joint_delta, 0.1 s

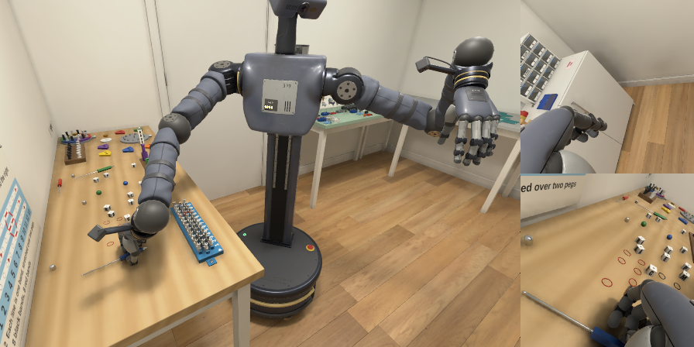R joints 70 11 -90 32 53 -101 153, 632 -297 -1, 13 -16 -98, -57 -82 6, 12, tips 17 28 106, 17 66 107, 6 43 74, -10 40 66, -21 39 60. L joints -8 70 48 121 79 -98 16, 390 459 320, 0 0 -100, -100 0 0, 96, tips 15 12 123, 21 -106 124, 4 -106 125, -13 -107 122, -28 -104 102. Torso joints 658. Base. Camera 1032 164 530, -86 -21 -47, -25 97 3

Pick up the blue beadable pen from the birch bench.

R496494500486498508496499t500500500i500500500m500500500r500500499l501500499 L500501499500500501501500 B500500500
